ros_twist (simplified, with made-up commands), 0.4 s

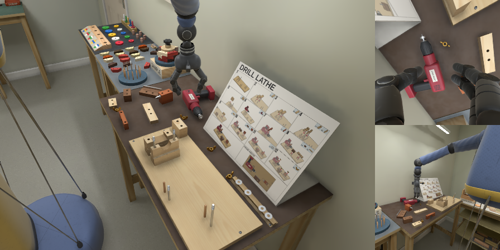R 799 -223 124, 4 0 -100, -83 56 -3, 69, tips 0 -46 176, 15 45 178, -15 45 178. Base. Camera 244 -1098 749, 42 66 -63, 85 -53 0

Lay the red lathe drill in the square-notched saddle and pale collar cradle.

twist: {linear: {x: 0.076, y: 0.081, z: -0.025}, angular: {x: 0.00, y: 0.09, z: 0.62}}
gripper: {position: 0.069}
thumb: {thumb_x: 0.000, thumb_y: 0.000, thumb_z: 0.000}
index: {index_x: 0.000, index_y: 0.000, index_z: 0.000}
middle: {middle_x: 0.000, middle_y: 0.000, middle_z: 0.000}
cmd_vel: {linear: {x: 0.000, y: 0.000}, angular: {z: 0.000}}
